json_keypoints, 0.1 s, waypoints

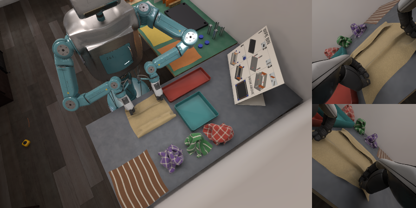R 419 -79 773, 3 0 -100, 100 -2 3, 0, tips 15 46 121, 21 54 124, 4 53 123. L 426 114 775, -5 0 -100, -100 1 5, 3, tips 15 -39 123, 21 -56 125, 5 -58 125. Base. Camera 912 -132 1781, -40 19 -90, 51 86 -5
{"right": {"points": [415.3, -78.9, 893.4, 408.7, -78.8, 773.2, 428.6, -79.2, 773.8], "thumb": [15.2, 46.0, 121.2], "index": [21.1, 54.2, 124.1], "middle": [4.1, 52.8, 123.4]}, "left": {"points": [431.8, 114.1, 894.7, 414.3, 113.9, 775.4, 437.1, 113.6, 774.3], "thumb": [15.4, -39.2, 123.2], "index": [21.0, -56.4, 124.9], "middle": [4.6, -57.7, 125.0]}, "base": [0.0, 0.0, 0.000]}

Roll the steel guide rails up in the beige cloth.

{"right": {"points": [416.9, -78.6, 893.3, 409.1, -78.1, 773.1, 429.2, -78.4, 773.5], "thumb": [17.1, 52.8, 118.3], "index": [19.9, 47.8, 122.0], "middle": [4.2, 52.5, 123.5]}, "left": {"points": [430.8, 113.6, 893.6, 414.3, 113.5, 774.3, 434.7, 113.2, 773.3], "thumb": [15.4, -40.2, 124.2], "index": [21.0, -53.4, 124.9], "middle": [3.6, -53.7, 125.0]}, "base": [0.2, 0.3, 0.000]}
